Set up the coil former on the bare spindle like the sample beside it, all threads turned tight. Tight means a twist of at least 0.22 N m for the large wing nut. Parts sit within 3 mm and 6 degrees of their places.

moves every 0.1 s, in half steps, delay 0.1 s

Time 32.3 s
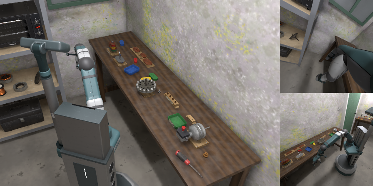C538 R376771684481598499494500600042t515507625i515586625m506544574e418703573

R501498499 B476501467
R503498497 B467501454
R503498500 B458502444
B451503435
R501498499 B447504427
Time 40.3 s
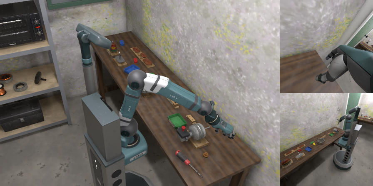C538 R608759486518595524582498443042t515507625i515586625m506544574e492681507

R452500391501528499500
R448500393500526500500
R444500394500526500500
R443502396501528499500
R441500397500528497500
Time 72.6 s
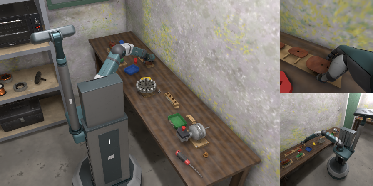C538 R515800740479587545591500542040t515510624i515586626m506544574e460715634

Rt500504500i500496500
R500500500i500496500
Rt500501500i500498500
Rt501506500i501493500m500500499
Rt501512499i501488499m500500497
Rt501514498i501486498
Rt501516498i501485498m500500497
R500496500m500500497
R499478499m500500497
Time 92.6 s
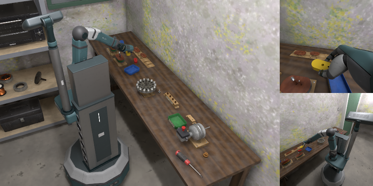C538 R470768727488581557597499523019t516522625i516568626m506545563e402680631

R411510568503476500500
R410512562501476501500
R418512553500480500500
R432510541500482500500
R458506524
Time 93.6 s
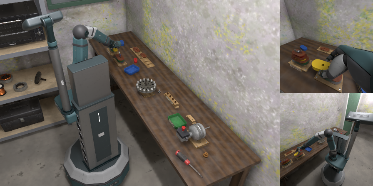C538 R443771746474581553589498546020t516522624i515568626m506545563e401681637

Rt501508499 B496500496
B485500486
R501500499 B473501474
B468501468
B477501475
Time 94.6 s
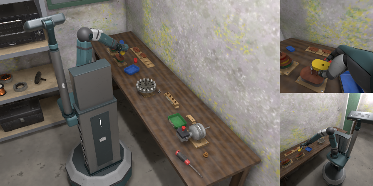C538 R459771734478581554592498540020t516522624i515568625m506545564e410681627

hold
hold
hold
R489502522501498501500t499508499m500499501
R479502542503496503500
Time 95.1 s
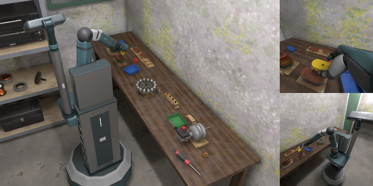C538 R459771734478581554592498540020t516522624i515568625m506545564e410681627

R477504547503494503500
R481504537503496503500
R484508524
R491512513501498501500
R496510504
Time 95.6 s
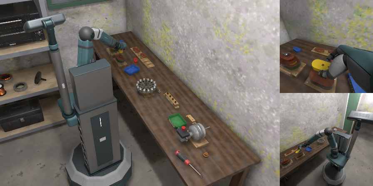C538 R454772743474579555590499543020t515522625i515568625m506544565e412683634

hold
R499500499
hold
R500500500
R500502500500502503500
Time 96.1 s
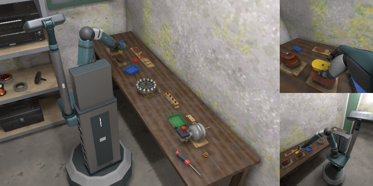C538 R454773744474579555590499544020t515522625i515568625m506544565e412683634

R501506501502504504500
R500510500
R500514500
R500514500
R500516500
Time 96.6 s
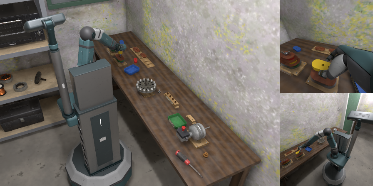C538 R454776744473578556591501542020t515522625i515568625m506544565e412684636

R500514500
R500514500
R500510500
R500508500
hold
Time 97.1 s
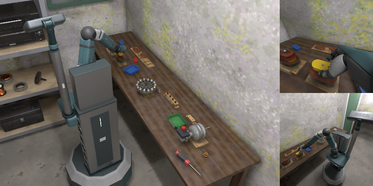C538 R454779744473578556591501542020t515522625i515568625m506544565e413684638

R500502500
hold
Rt502508499
R500502500
R500514500
R500526500
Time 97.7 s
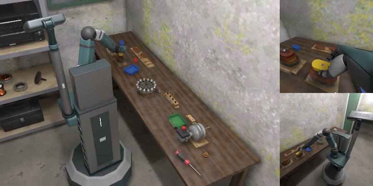C538 R454780744473578556591500542020t516522625i515568625m506544565e414685638

R500532500
R500528500
R500522500
R500516500
R500510500
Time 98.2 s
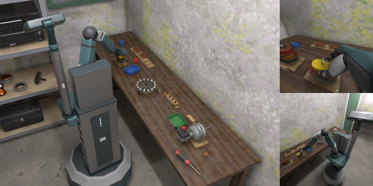C538 R454787744473578556591501542020t516522625i515568625m506544565e416686642

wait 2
Rt500506499i501494499
R500498500t500502500i500498500
Rt500499500i500501500
R499492501t500497500i500503500
R499472501t500495500i500505500
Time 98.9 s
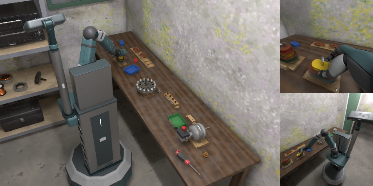C538 R454788744473578556591500542021t516521625i514569625m506544565e416687643

R501450501t500484499i500517500m500499504
R513434512i500518500m500500506
R529428528499500499500m500500506
R547434547497502497500m500500505
R563448558496502496500m500500504
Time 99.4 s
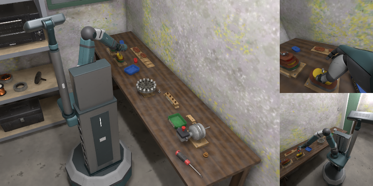C538 R456775747474579556591500542045t516505624i514588625m506544570e414685638

R573468565496502496500i501500500
R578482566496502496500t499500500
R582494564497502495500
R585502561497502495500
R586510560496502496500
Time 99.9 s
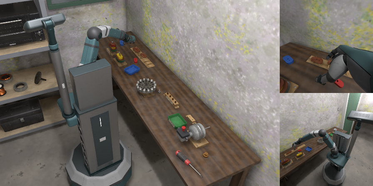C538 R475767763477582553591499540048t515504624i515589625m506544574e422691650

R586518557497504497500
R577522546498504496500
R560522535
R537514519
hold
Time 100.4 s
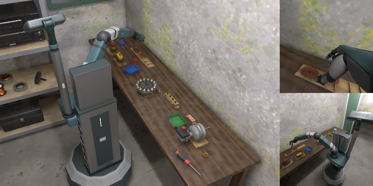C538 R495771777481584550592498539047t515504624i515589625m506544574e434706664

hold
hold
hold
hold
R493524517500498500500
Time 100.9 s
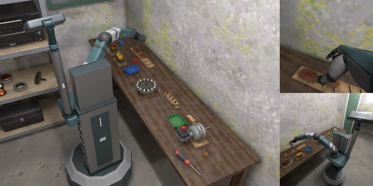C538 R497772778481584551592497538047t515504624i515589625m506544574e435707665

R485550535500496503500
R480570549
R479574551502498504500
R477570547503498503500
R481560539501498501500
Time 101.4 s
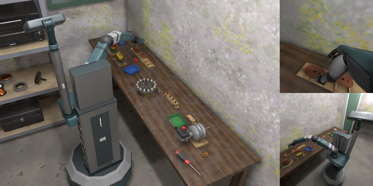C538 R492786788478583551591500541047t515504624i515589625m506544574e437716673

R487546526501498501500
R491538516
R495522509
hold
hold
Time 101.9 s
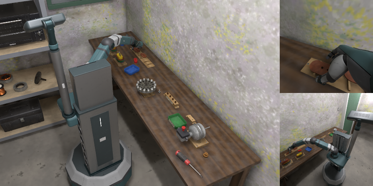C538 R490796793476583551591500542047t515504624i515589625m506544574e437725679

hold
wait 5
R500508500t500506501i500495500
R500518500
R500522500t500506500i500495500
R500516500i500495500
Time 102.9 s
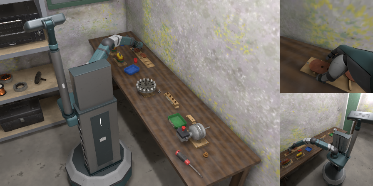C538 R490799793476583551591500542041t515509625i515585625m506544574e438726679

R500510500t500502500i500495500
Rt500504500i500495500
Ri500495500
Rt500504500i499495500
Rt501500500i500499500
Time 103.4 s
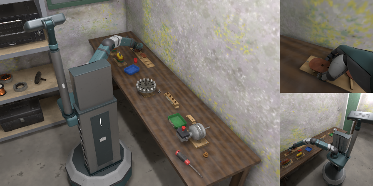C538 R490800793476583551591500542033t515513624i515578625m506544574e438727679

Rt500505499i500495499m500500499
Rt501511499i501490499m500500497
Rt500514498i501487498
Rm500500497
Rt501516498i502485497m500500497
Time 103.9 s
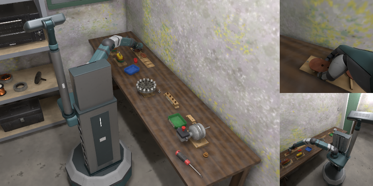C538 R490800793476583551591500542030t515515624i515575625m506544571e438727679

R500496500m500500497
R499480499m500500497
R497462495i501485497m500500497
R485452471
R473450449m500500497
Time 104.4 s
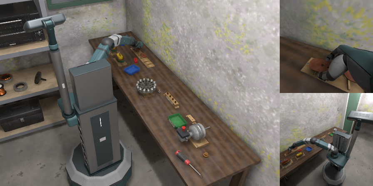C538 R489795792476583551591500542029t515515624i515575625m506544567e437725678

R460448430
R456450423500500500500
R454450419m500501498
R455452418500500500500
R454456416
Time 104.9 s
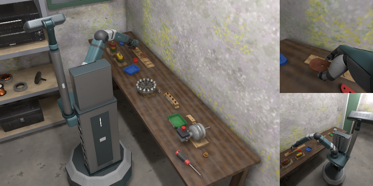C538 R479782773477582552591499542030t515515624i515575625m506545563e430703664

R452460415
R451466414
R451474411500500500500
R449484410
R451492411
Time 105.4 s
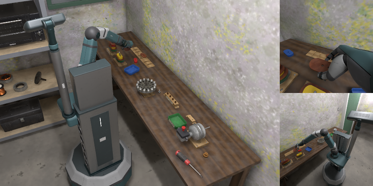C538 R467773750477582553591498541030t515515624i515575625m506545563e419687644

R455498421499500501500
R466500436
R479502463499500501500
hold
hold
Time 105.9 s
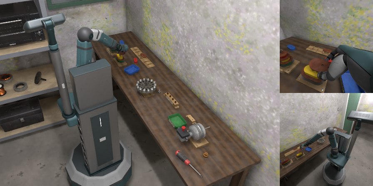C538 R458773734477582553591499541030t515515624i515575625m506545563e410682628

hold
R490500520500498503500
R483504541502496504500
R482506545500496506500
R484504536
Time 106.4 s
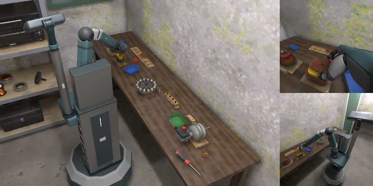C538 R456773739475581553591501542030t515515624i515575625m506545563e411682631

R489508522501498501500
R494514510501500501500
R496510504
hold
hold
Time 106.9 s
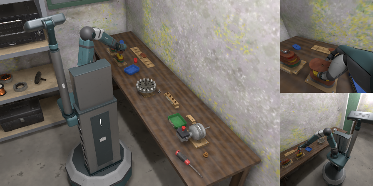C538 R454775744473580553590502543030t515515624i515575625m506545563e412684636

hold
R500502500
R500506500
R500510500
R500514500
R500516500
R500516500
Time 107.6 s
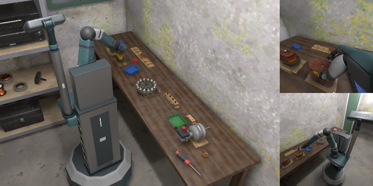C538 R454777744473580553590502543030t515515624i515575625m506545563e413684637

R500514500
R500512500
R500510500
R500508500
R500506500
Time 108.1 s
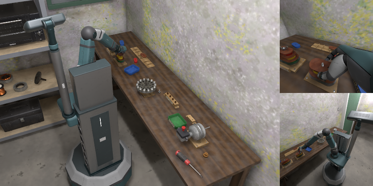C538 R454781744473580553590502543030t515515624i515575625m506545563e414685639

hold
hold
hold
R500508500
R500518500
R500522500
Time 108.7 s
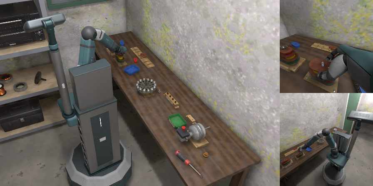C538 R454782744473580553590502543030t515515624i515575625m506545563e414685640

R500518500
hold
hold
hold
Rt500508499i501493499
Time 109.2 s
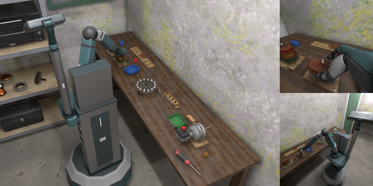C538 R454786744473580553590502543030t515515624i515575625m506545563e415686642

R500498500t500499500i500499500
Rt500498500i500502500
R500492500t500496500i500504500
R501474499t500491500i500511500m500499503
R505458494i500511500m500499507
R527460476496502496500t500496500i500507500m500498507
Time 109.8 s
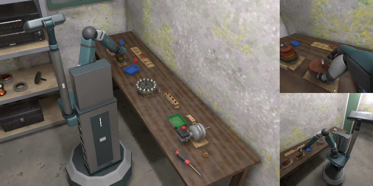C538 R454783744473580553590502543037t515510624i515580625m506545563e415685640

R551470454491504492500m500499507
R564478439488504489500m500500505
R568482432485504490500t500501500
R569484428484504488500m500501502
R566484425482504490500
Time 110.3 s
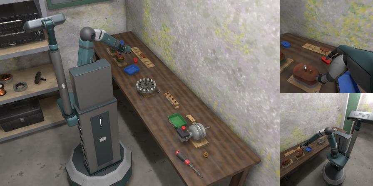C538 R466776731480586547591499540044t515506624i515587625m506543573e413682631

R560486423484504491500
R558486423484504491500
R549488429485502492500
R539488441488502495500
R523492465491502498500
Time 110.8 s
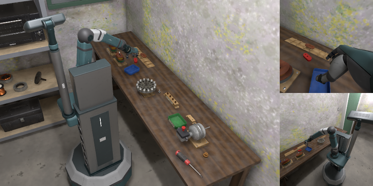C538 R481772712488593535592497538044t515507624i515587625m506544574e411681623

hold
hold
hold
B501500499
B507500495
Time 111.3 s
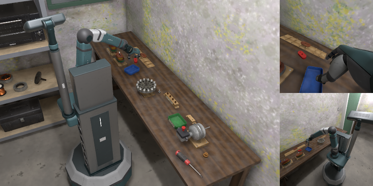C538 R484771707489594532593498537044t515507624i515587625m506544574e411681622

B519500487
B533499474
R500502503 B545498461
B554497454
B560496452
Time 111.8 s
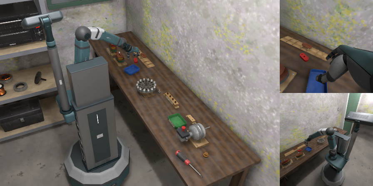C538 R483771715491594532594498533044t515507624i515587625m506544574e405681632

B563496450
B564495452
B561496456
B554496462
B544497470
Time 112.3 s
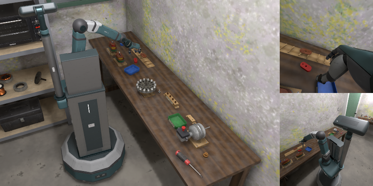C538 R486771730496594533598498517044t515507624i515587625m506544574e396681662

B532497478
B519498490
R499500499
hold
hold
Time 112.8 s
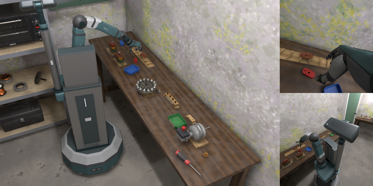C538 R488772737498594533599498510044t515507624i515587625m506544574e393681675

hold
hold
hold
R501524511501500501500t500503500i500496500 B500500500
R500552524503500503500t500505500i500495500
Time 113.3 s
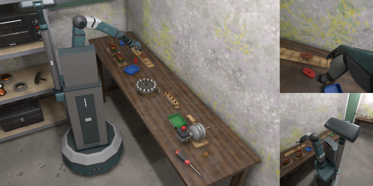C538 R488772737498594533599498511044t515507624i515587625m506544574e393681675

R501570535504498501500i500495500
R499574537504498501500t500504500i500495500
R496568534504498501500t500504500i500496500
R498558530504500501500
R498546520t500501500i500498500
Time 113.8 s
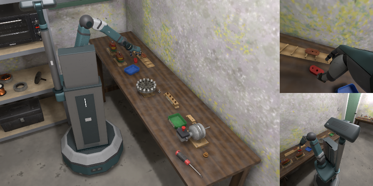C538 R488788745496593536599500512034t515512624i515580625m506544574e404684683

R498538511501500501500t501505500i501493500m500500499
R499522504t500502500i500497500m500499500
Rt500501500i500501500
Rm500500501
hold
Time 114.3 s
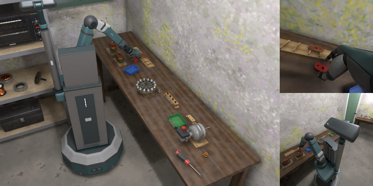C538 R487796748495593538599500512028t515516624i515576625m506543574e410686687

R500502500t500505500i500495500
R499512501i500495500
R499524501t500505500i500495500
R499526501t500504500i500495500
R500518500t500504500i500495500
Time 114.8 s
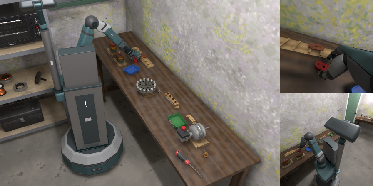C538 R487799748495593538599500512023t515520624i515573625m506544574e411687688

R500510500t500504500i500495500
Rt500504500i500495500
Rt500504500i500495500
Rt500505500i500495500
Rt500501500i500498500
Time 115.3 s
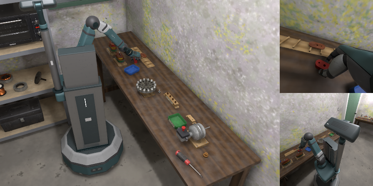C538 R487801749495593538599500512015t516525625i515566626m506544575e413688689

Rt500506498i501494498m500500499
Rt500511497i501488496m500500497
Rt501513497i502488496
Rt500508498i501493498m500500497
Rt500506499i501495499m500500497
R500496500m500500497
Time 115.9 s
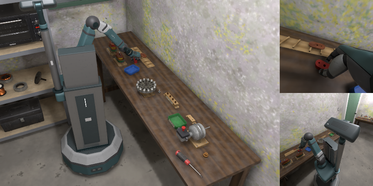C538 R487801748495593538599500512013t515526624i516564625m507544572e413688689

R500478500499498499500m500500497
R496460502494494500500m500500497
R488456505479476500500
R481460513462456501500m500500497
R478464516455446503500
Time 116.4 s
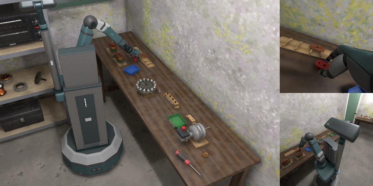C538 R486795749493595531598501519014t515526624i515565625m507544567e409686687

R474468514456442504500i501493498m500501498
R472472513458440505500t501508498i501492498m500501498
R473474516461438505500t501510498i501490498
R474474514462436507500t501511497i501489497
R472474513465436509500t501509498i501491498m500500499
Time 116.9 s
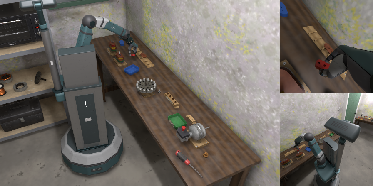C538 R479787750486598486575520563014t515526624i515565625m507545564e407686689

R471474512468436509500t501508498i501492498
R469476510469434510500t501509498i502491497
R471476509471434512500t501511498i502489497
R472476507472434513500t501512497i502488496
R471478506475434516500t501514496i502487496
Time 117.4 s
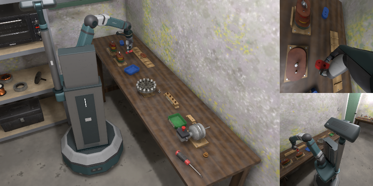C538 R472780751497588452526547585013t516526624i516564625m507545563e409688694

R469480505477434517500
R472482505478432518500
R473482503480432520500
R473484500483434522500
R472486499483434525500
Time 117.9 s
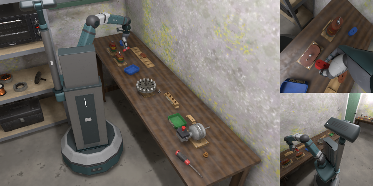C538 R466774752519578440467562571013t516527624i516564625m507545563e411691701

R472490499485434526500
R474490499488434529500
R476492497488436532500t501511498i501489497
R474494496489438533500t501510498i501490497
R476498497491438537500t501511498i501489497
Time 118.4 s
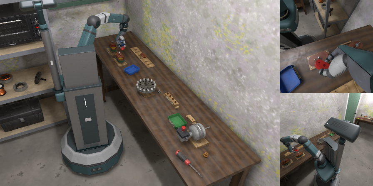C538 R459771752535578448421554528013t516527624i516564625m507545563e412695706

R476498497492438539500t502513496i502488496
R476498497494440543500t502514496i502487496
R477498496496444544500
R478498494497446546500t501513497
R481498497497454543500
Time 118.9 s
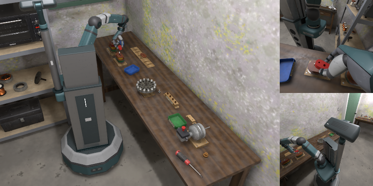C538 R452770752530587462406521475013t516527624i516564625m507545563e413698712

R489500498497472527500
R496502499499490510500t500511497i501489497
Rt500507498i501493498
R500498500t500505499i501495499
R501500499m500500501
